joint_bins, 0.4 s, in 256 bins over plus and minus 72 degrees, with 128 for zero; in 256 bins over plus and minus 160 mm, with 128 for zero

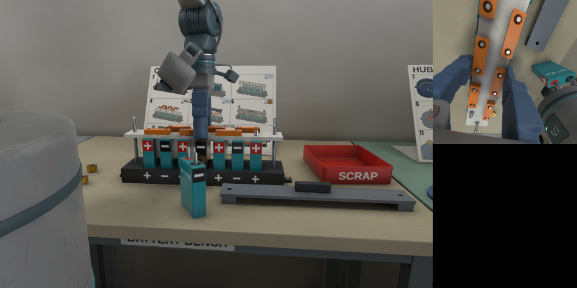R joints 39 42 107 -4 37 -112, 417 -326 919, -10 3 -99, -97 23 11, 57. Torso joints 264. Base. Camera -311 -275 1079, 96 -11 -25, -12 -99 -1

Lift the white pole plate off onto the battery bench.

128 126 128 128 129 128 146 128 128 128 128
